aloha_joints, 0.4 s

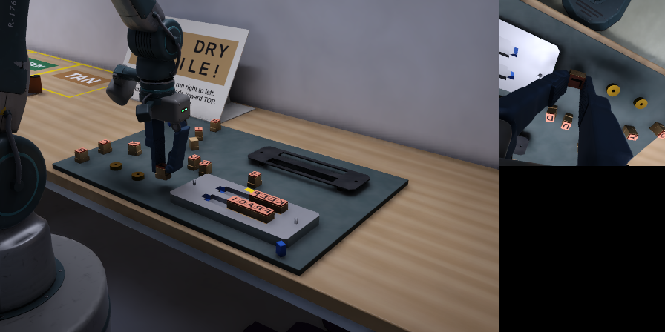R joints -12 13 129 0 37 1, 412 82 62, -1 0 -100, -18 98 0, 20. Torso joints 125. Base. Camera -260 -699 523, 70 58 -41, 64 -77 1
[-0.208, 0.235, 2.260, 0.008, 0.654, 0.021, 0.23, 0.125, 0.000, 0.000, 0.000]

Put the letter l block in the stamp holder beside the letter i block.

[-0.029, 0.161, 2.261, 0.004, 0.725, -0.787, 0.00, 0.125, 0.000, 0.000, 0.000]
